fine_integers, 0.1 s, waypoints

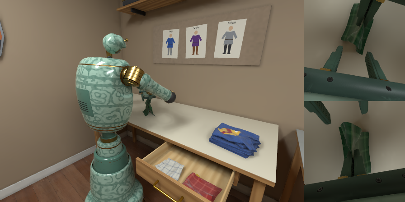R 447 -5 897, 14 25 -96, 87 -50 0, 3. L 491 66 919, -21 -39 -90, -88 48 -1, 51. Base. Camera -522 -881 1320, 73 62 -29, 65 -76 -1
44742,-484,89745,-25763,-14845,-3710,261,49062,6555,91876,13950,-23517,3300,5106,0,0,0

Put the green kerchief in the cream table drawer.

44454,-568,91297,-25643,-14810,-3858,231,49587,8176,92508,13822,-23353,3433,5906,-5,-4,2
